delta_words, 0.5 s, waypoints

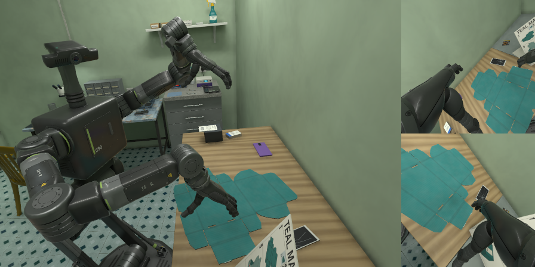R -21 528 525, -25 96 -9, 90 27 34, 96, tips 15 -29 113, 21 122 114, 4 122 115, -13 122 112, -29 118 91. L -1 224 819, -5 100 0, -97 -5 24, 96, tips 15 36 106, 21 -130 107, 4 -130 108, -13 -131 104, -31 -125 83. Base. Camera 1548, -4 44 90, 100 8 0

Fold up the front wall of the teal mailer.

R right 68 down 78 away 14 ccw 1 tipright 1t500511507i500484510m500485511r500485510l501486510 L left 21 down 114 away 37 ccw 8 tipleft 6t500500500i500500500m500501500l500500500 B500500500
